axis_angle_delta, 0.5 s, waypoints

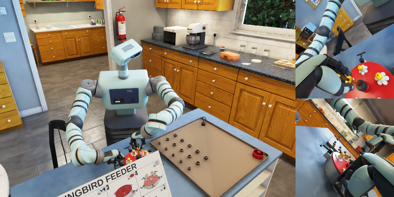R 602 -24 41, -15 40 -91, -32 85 42, 0, tips 18 36 68, 15 37 104, 5 37 63. L 595 67 116, 0 -1 -100, 50 87 0, 10, tips 11 -27 105, 20 -51 106, 5 -49 105. Base. Camera 1341 47 752, -89 8 -45, 9 100 -1

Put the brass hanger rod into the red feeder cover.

right position: 0.0 0.0 0.0; rotation: 0.04 -0.06 -1.00 0.5; thumb: 0.1 0.1 0.0; index: 0.0 0.1 0.0; middle: 0.0 0.0 0.0
left position: 0.0 0.0 0.0; rotation: 0.91 -0.24 0.34 0.3; gripper: 1.6; thumb: 0.0 0.3 0.0; index: -0.1 -0.4 0.0; middle: 0.0 -0.3 0.0
base: 0.0 -0.1 0.0
